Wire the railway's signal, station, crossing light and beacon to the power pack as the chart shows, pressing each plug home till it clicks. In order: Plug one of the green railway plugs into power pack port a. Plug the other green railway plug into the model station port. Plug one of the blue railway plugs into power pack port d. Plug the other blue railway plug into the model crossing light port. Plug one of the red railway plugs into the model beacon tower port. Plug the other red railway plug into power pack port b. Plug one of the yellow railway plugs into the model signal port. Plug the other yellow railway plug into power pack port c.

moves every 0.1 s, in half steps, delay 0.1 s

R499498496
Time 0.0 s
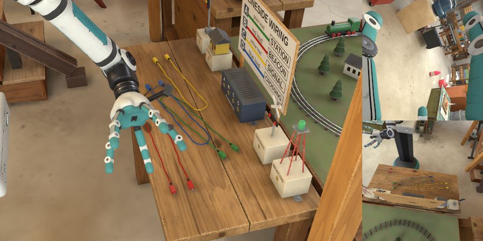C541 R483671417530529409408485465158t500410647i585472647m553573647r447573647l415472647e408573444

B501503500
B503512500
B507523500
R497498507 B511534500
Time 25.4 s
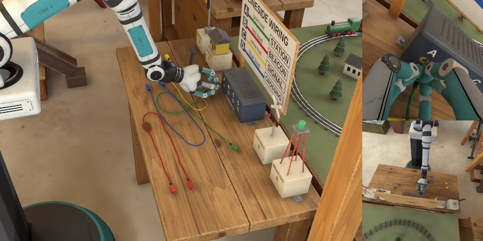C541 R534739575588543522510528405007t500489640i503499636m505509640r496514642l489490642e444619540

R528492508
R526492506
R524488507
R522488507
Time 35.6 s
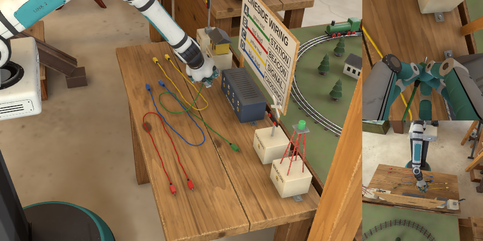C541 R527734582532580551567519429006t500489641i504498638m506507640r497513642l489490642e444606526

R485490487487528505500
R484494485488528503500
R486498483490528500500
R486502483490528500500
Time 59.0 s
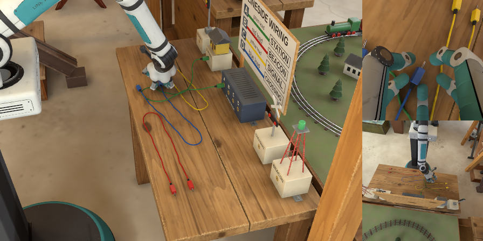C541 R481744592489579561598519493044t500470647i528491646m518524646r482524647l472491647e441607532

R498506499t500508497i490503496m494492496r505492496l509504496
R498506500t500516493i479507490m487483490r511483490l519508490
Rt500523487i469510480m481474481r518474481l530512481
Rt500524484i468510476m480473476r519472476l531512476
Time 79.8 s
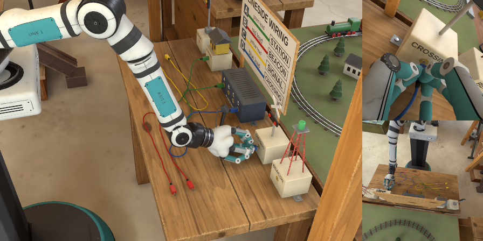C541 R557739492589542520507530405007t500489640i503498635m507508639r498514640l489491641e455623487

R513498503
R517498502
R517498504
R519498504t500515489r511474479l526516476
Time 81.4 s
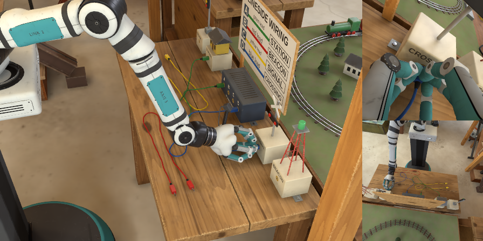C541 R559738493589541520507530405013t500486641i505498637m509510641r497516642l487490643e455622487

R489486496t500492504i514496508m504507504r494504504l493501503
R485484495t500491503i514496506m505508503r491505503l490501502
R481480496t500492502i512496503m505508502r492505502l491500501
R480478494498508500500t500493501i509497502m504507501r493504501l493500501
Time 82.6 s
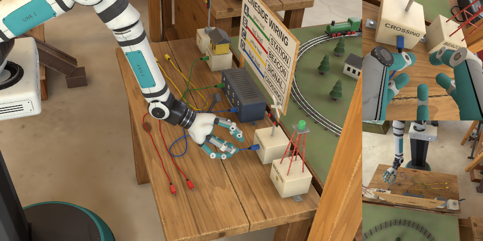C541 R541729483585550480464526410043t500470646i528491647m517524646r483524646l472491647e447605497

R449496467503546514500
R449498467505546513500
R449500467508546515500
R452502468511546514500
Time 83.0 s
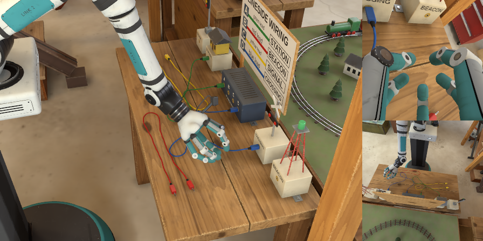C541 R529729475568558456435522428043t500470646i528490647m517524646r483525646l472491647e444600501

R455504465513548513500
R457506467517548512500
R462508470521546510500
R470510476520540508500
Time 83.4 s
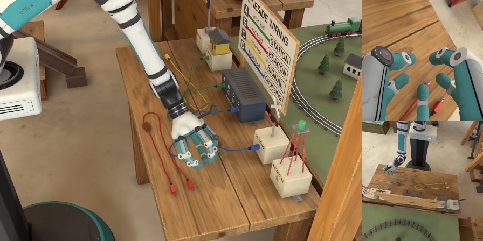C541 R518731467541571442410521461043t500470646i528490647m517524646r483525646l472491647e442597501

R478510485516532507500
R488510491511520504500
R492508494507512503500
R497504497
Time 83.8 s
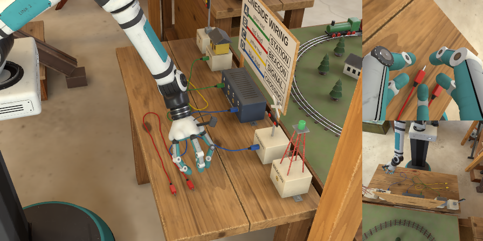C541 R514733464527578443404520482043t500470646i528490647m517524646r483525646l472491647e443598499

hold
hold
hold
R490512492
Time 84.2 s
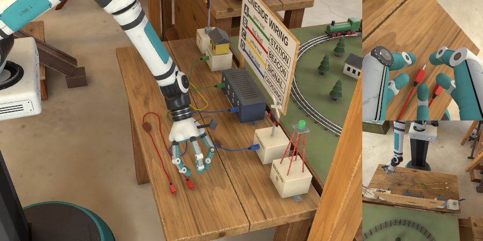C541 R513734464525579444403520484043t500470646i528490647m517524646r483525646l472491647e443598499

R483524488
R483530488
R488528491500498500500
R492526494
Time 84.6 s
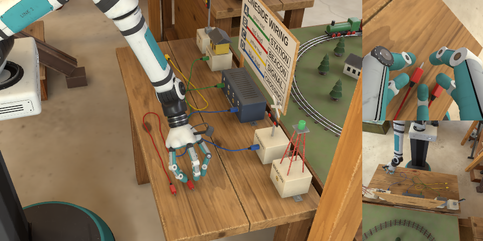C541 R510740461525579444403520484043t500470646i528490647m517524646r483525646l472491647e445601498

R493524496
R495518497
R498514499t500502500i498501500r500499500l502500500
R498508499t500502499i496502499m498498499r502497499l503501499
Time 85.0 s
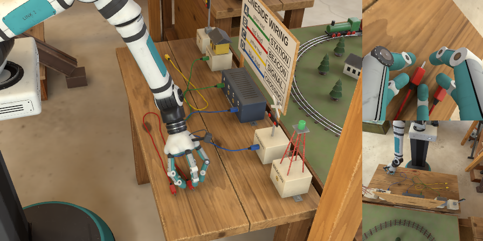C541 R510745461526579444403520483042t500471646i528491647m517524646r484524646l473491646e447605497

R498506499t500509496i487505494m492490495r506490495l512504495
Rt500518491i475508486m485479487r513480488l523509487
R500502498t500526485i466511476m479471477r519472478l533512477
Rt500521486i473509478m483476478r517474478l528512477
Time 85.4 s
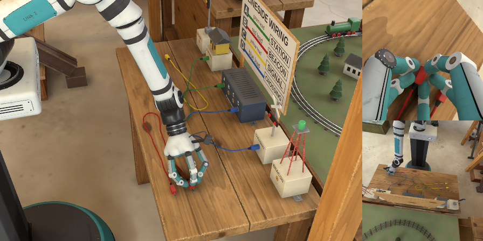C541 R510746461526579444403519483010t500487639i507497636m507509638r495514640l487491640e448605497

Rt500510493i486505490m489485487r509480485l520514483
Ri489504492
R498500499t500510494i488504491m488485486r508479484l521515482
Rt500511493i487505490m488484485r509479483
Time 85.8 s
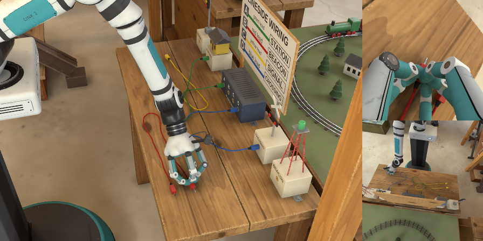C541 R510746461526579444403520483008t500488638i504498635m506508638r497514639l489490640e448605497

Rl521515481
R498496500
Rt500509494i490504492m490486488r507480486l519514484
R498490500t500504498i496502498m494491494r503486492l512511490
R498484499t500503498m494492494l512511491
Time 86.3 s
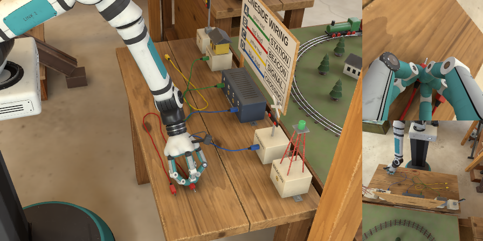C541 R510746461526579444403519483008t500488638i504498635m506508638r497514639l489490640e448605497

R498474499
R498466499t500505497i495502496m493491493l513511490
R500462500i494503495m492491492r504485490l513511489
R500462500t500506496m492490491l514512488
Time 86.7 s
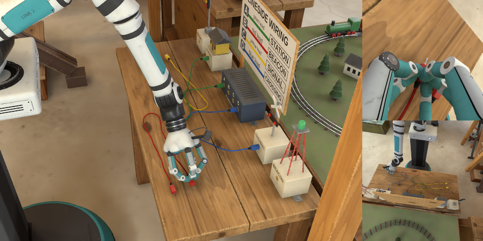C541 R510740461526579444403520483009t500487639i505498636m507508638r497514640l489490640e444600497

R498472499t500507496i493503495r505484489l515512488
R498488499500500502500t500507495i493503494m491489490l515512487
Ri492503494r506483488l516512487
Rt500508495i491504493m491488489r506482487l517513486
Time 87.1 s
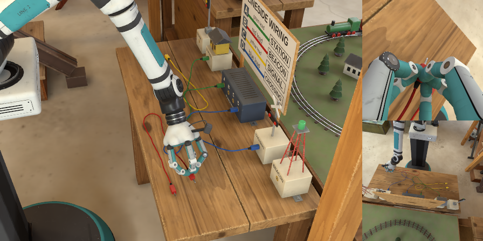C541 R510735461525579444403519483009t500488639i504498635m507508638r497514640l489490640e443598497

Rm490488489
R503494497502494500500
R513488495507484503500
R533486492513472503500
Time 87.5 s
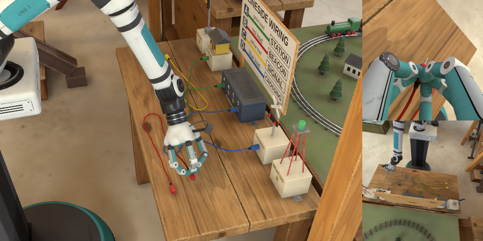C541 R511735460527580446404519480009t500488639i504498635m507508638r497514640l489490640e442596496

R559488488515460503500t500509494i490504492m489486488r507481486l518513484
R578492484515452501500t500512492i487505489m488484484r509478482l521515481
R588500482512446497500
R582504483509446494500
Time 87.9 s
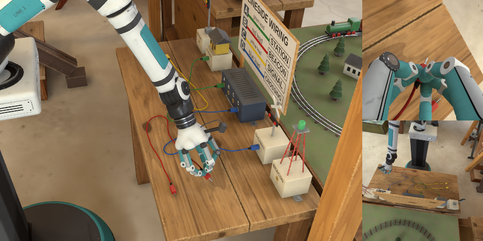C541 R525733459539585464414520453008t500488639i504498635m507508638r497514640l489490640e442598488

R567504487506452492500t500511492
R557504491504456491500
R554506494502458489500
R554508494499456488500
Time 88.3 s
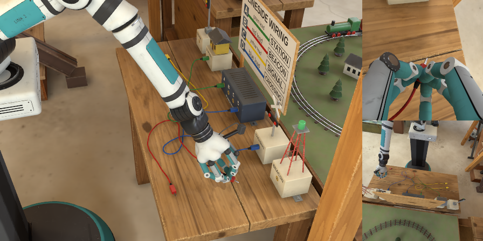C541 R540735457553583484437526427008t500489639i504498635m507508638r497514640l489490640e445604481

R554508492496454484500
R554508494493450477500
R554510496492446473500
R547510499490450474500
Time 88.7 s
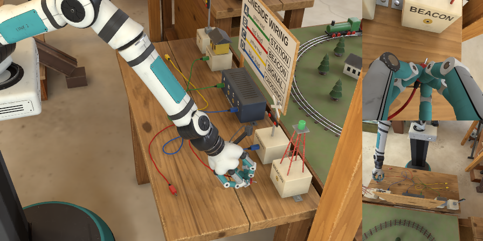C541 R553737456565576503471529409008t500489639i504498635m507508638r497514640l489490640e448614474

R535508502490460476500
R525504502492472481500
R517502502495484489500t500509493i489504491m489485486r508480484l520514482
R509498504499492494500t500504497i495502497m493491492r504485491l513511489
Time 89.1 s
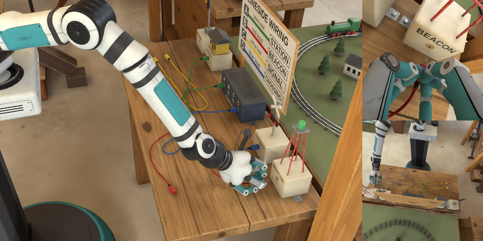C541 R560739456573566516499525403008t500489639i504498635m507508638r497514640l489490640e450621470

Rt500503498i497502498m494492493r503486492l512511490
R498498500500500498500
R496498501
Rt500505497i496502497m493491493r504486491l513511490
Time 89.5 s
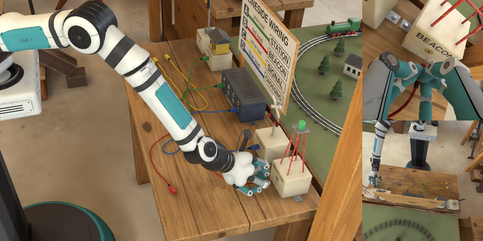C541 R562739457574564518503524403009t500487639i504498635m507508638r497514640l489490640e451623470

Rt500506496i495503496m492491492r504485490l513511489
R499498502i494503495m492490491r505484489l514512488
R505500505t500507496i493503495m491489491l515512488
R512500506500502500500t500507495i493503494m491489490r506483488l516512487
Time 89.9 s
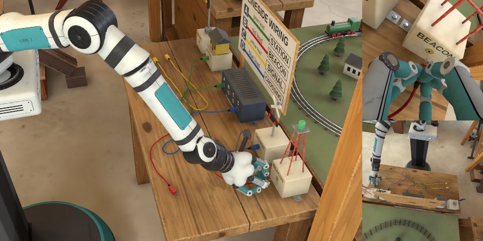C541 R562739457574564518503524403009t500487639i504498635m507508638r497514640l489490640e451623470

R512500506t500508495i492503494m491488489l516513486
R510500506
R509498504
R507496503500500498500
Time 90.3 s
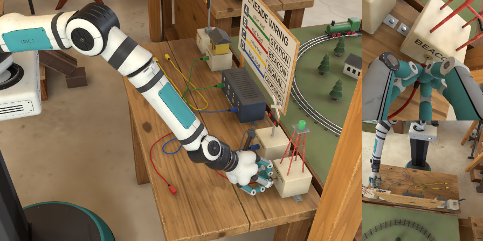C541 R565739458574565517502524403009t500488639i504498635m507508638r497514640l489490640e452625471

R504496501
R505498503501500498500t500510493i489504491m489486486r508480484l519514483
R501498504504500489500t500508495i493503494m491488489r506483487l516513486
R499498502507500476500t500510493i490504492m489486487r508480484l519514483
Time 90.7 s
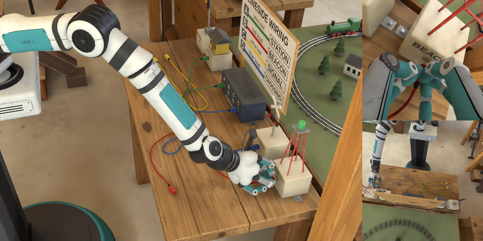C541 R566739458577561518502525403009t500488639i504498635m507508638r497514640l489490640e452626471

R496500501509500467500r508480485
R496500501508500465500
R498498499505500478500
R500496500502500491500t500511493i489504491m488484485r508479483l520514482
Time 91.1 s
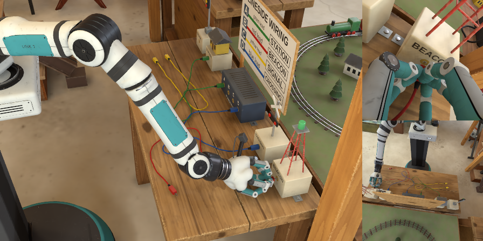C541 R566739458588543521508529405008t500488639i503498634m507508638r497514639l489490640e453631468

Rt500511492i488504490r509478482l521515481
hold
hold
R502498501
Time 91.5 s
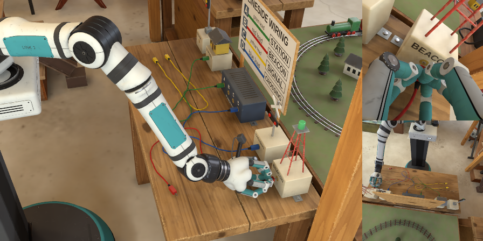C541 R566739458588542521508529405008t500488638i503498634m507508638r497514639l489490640e453632468

R507498503
R511498504
R513500503
R513498503
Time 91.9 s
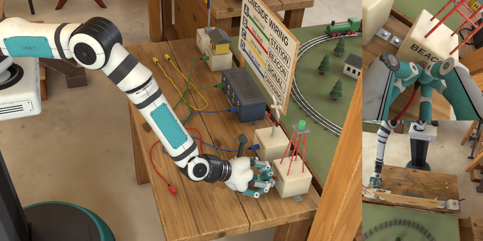C541 R567739459588542521508530405008t500488638i503499634m507508638r497514639l489490640e453633468

R515498505i489504491
R518498506r508478483
R518500506
R518498506
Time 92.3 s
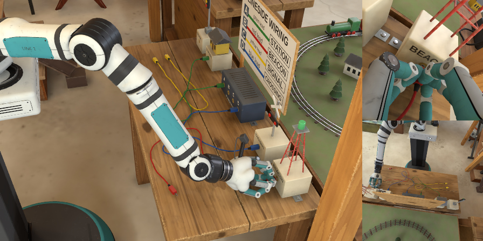C541 R568739459588542521508529405008t500489638i503499634m507508638r498514639l489490640e453634469

R518498506
hold
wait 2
R509498504
R512496506
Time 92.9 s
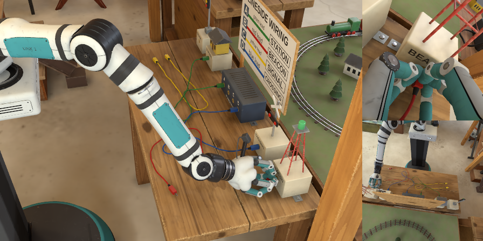C541 R569739459588543521508529405008t500489638i503499634m507508638r498514639l489490640e454634469

hold
R513496505
R513498505
R513500505
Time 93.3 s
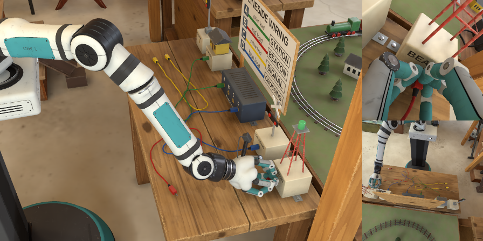C541 R570739459588543521508530405008t500489638i502499634m507508638r498514639l489490639e454634469

R513500505
hold
hold
R498498500
hold
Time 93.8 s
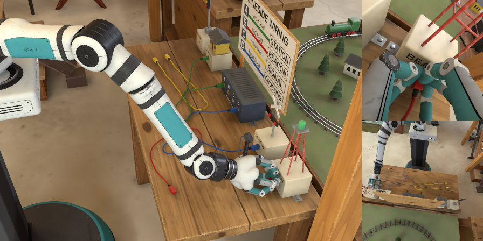C541 R571739460588542521508530405008t500489638i502499634m507508638r498514639l489490640e454634469

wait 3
Rt500510493i490504492m488485486r507479485l519514483
Rt500504497i496502498m493491492r502485491l512512490
Rt500499501i502499503m497497498r497491497l505509496
Rt500493504i509497507m502503502r492497502l497507501
Rt500488505i516495509m507510505r487504505l489504504
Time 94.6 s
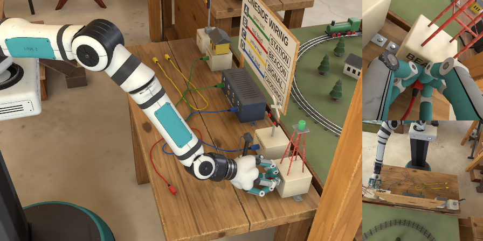C541 R571739459588542521508529405011t500486640i504498636m509509640r497514639l488490640e454634469

Rt500487506i517495510m508511506r487506506l487503505
Rt500499501i499500500m498497498r498494498l504508497
Rt500512493i482506487m487482485r512479484l523511483
Rt500519488i475509479m482475477r519472475l532512475
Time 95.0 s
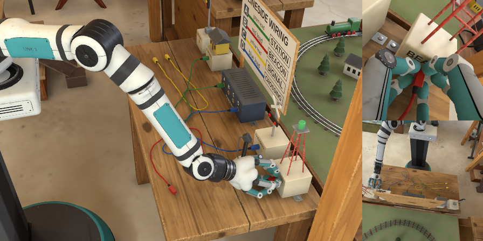C541 R570739459588542521508530405016t500485640i508497639m509510639r490517642l483493642e454634469

R500494502t500515490i481507483m486482483r515475478l528512478
R494492499i484506486m489484485r509479484l525514479
R489490498t500510494i486505489m490485488r506481487l523513482
R485488499t500504497i493503494m493491493r502486492l517510487
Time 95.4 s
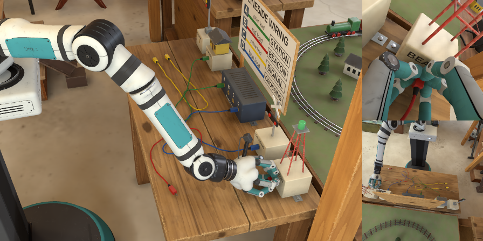C541 R570739459588542521508529405009t500488638i505498637m507508638r496514640l485492642e454634469

R483484498t500501500i498501498m496496497r501493496l511507493
R481482496i500500499m499498499r500496498l502503499
R480482494t500501500i500500501m501499500r501499499l497501501
R480482494t500500499i501500500m501500499
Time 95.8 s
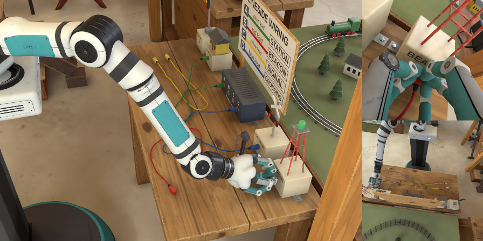C541 R568736459588542521508530405012t500487640i506497637m507510639r495516641l486491642e453630468

R478478495500500502500t500500499r501499499l497501500
R474474496504504509500t500496501i506498502m502503501r497502501l495499501
R469468497510508518500t500490504i515495506m506508505r493506503l491499503
R454464498517516529500t500488505i517495507m507510506r491507504l490499503
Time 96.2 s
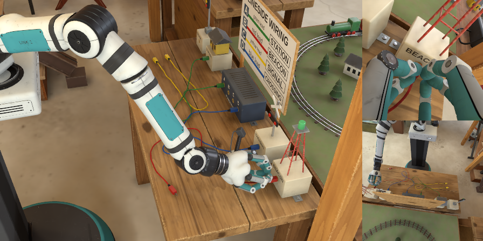C541 R562731458586547520503534406019t500482641i511496639m510513640r492517642l481491643e450621468

R438462500519524539500t500489505i515496507m507510506r491506504l492499503
R429466502518528541500i510497504r494504503l495500502
R427474503515532540500t500496502m503504502r496503502l497500502
R429482504511534537500i503499501l498500501
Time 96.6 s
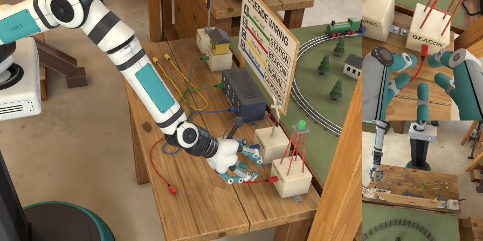C541 R547725457573568511473543414040t500472646i526491646m516522646r484523646l473491646e442603473

R432488506507536531500m501502501
R430492506504536528500
R415494507499546529500
R401498509492556528500i501500500
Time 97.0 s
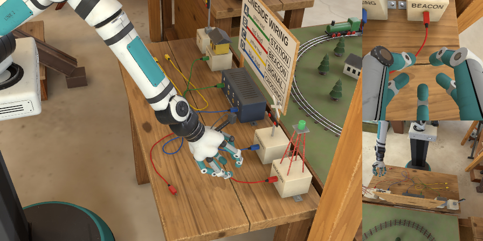C541 R531724457557582494441536428043t500471646i528491646m517524647r483524646l472491646e435592480

R414502510490546521500
R438508508493530512500
R454510507491524506500
R460508505491522506500
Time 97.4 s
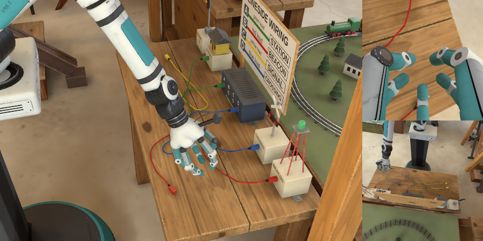C541 R517724458544586475420525446043t500471646i528491646m517524647r483524646l472491646e432587486

R458508504491522504500
R444516505486528503500
R440522506482532500500
R450526507483528496500
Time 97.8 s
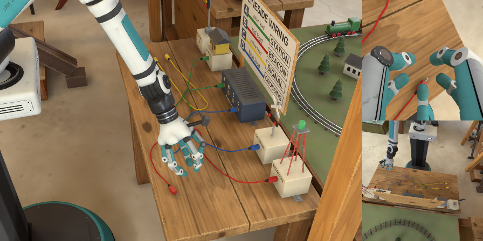C541 R505728459535584458410519461043t500471646i528491646m517524647r483524646l472491646e433587491

R464528504486520493500
R478524501491512496500
R490518500494506499500
R496508501
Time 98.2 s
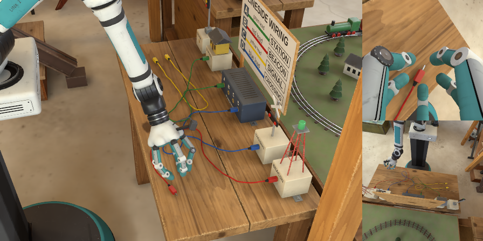C541 R500733459533579448407519469043t500471646i528491646m517524647r483524646l472491646e437591495

R498502500
hold
hold
R492514492
R484528483
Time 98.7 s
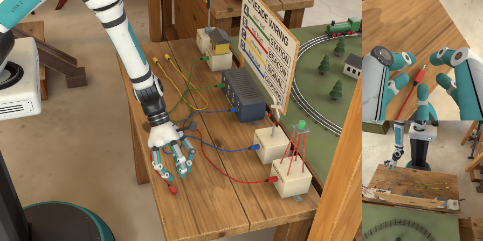C541 R500734459533579448407518469043t500471646i528491646m517524647r483524646l472491646e437591495

R484532483501500498500
R487530489
R490528492
R495526495
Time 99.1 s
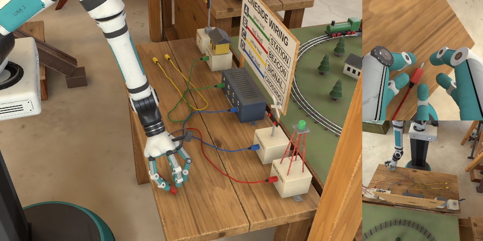C541 R497741456533579448407519469043t500471646i528491646m517524647r483524646l472491646e440595492

R498520499500502498500
R498514499t500501500i499500500m499498500r500499500l501501500
R498508499500500500500t500502499i497501499m498496498r502497499l504501499
R498506499t500509496i487504494m491488493r507489495l512505494
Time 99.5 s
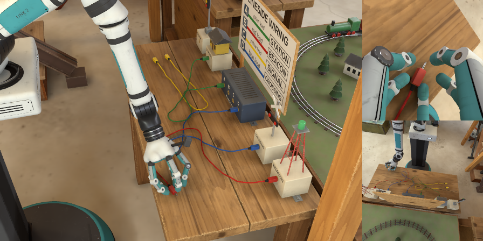C541 R497745456533579448407520470040t500471646i528491646m517523646r485523645l474491646e443599492

R498506499t500518492i475508487m484478486r513480488l523509487
Rt500526485i466511476m479472476r519472477l532511476
Rt500521487m484478480r516474478l528512478
Rt500513493i484506489m488484486r510478484l523515482
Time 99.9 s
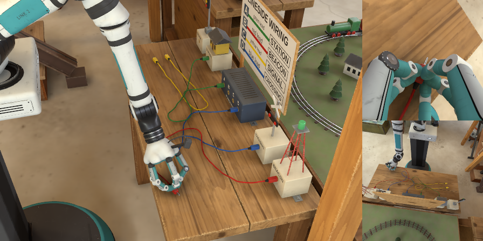C541 R497746456533579448407520470007t500488638i506497635m506507637r497513639l488490640e444600492

Ri486506491m488484487r509479484
Rt500513492i484506489m487483485r510477482l524516480
Ri484506487m486482483
R498500500r511476480l524516478
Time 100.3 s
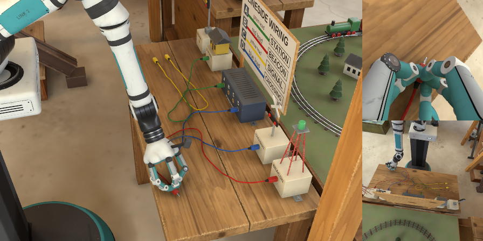C541 R497746456533579448407520470007t500489639i506497636m506507638r497513640l488490641e444600492

R498498500i484506486
hold
R498490499
R498484499
R498474500
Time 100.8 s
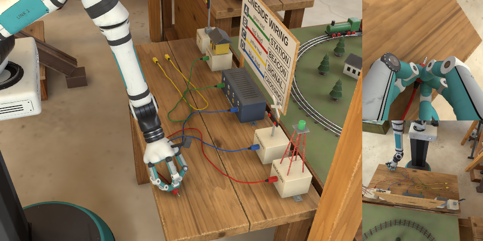C541 R497745456533579448407520470007t500489639i506497636m506507638r497513640l488490641e443599492

R498466500
R500462500
R500464498
R498472499
